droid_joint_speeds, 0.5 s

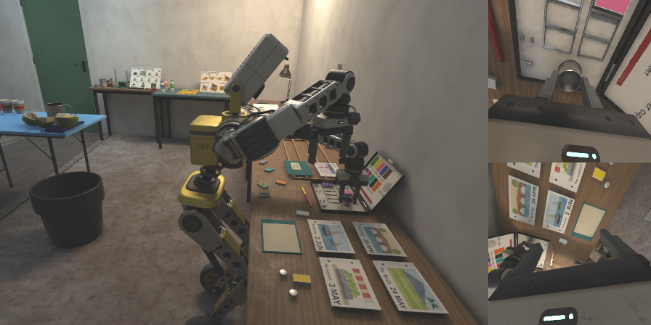R joints 143 63 -109 105 -60 112 -80, 349 -310 308, 0 0 -100, -83 -56 0, 110. L joints 84 -8 -85 52 81 -90 -29, 507 -75 46, 1 0 -100, 100 4 1, 43. Torso joints 312. Base. Camera 164 -1102 596, -7 92 -38, 100 9 4

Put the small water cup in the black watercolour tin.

[0.00, 0.00, 0.00, 0.00, 0.00, 0.00, 0.00, 0.00, -0.05, 0.00, -0.02, -0.01, -0.03, 0.04, -0.01, 0.70, 0.000, 0.000, 0.000, 0.000]
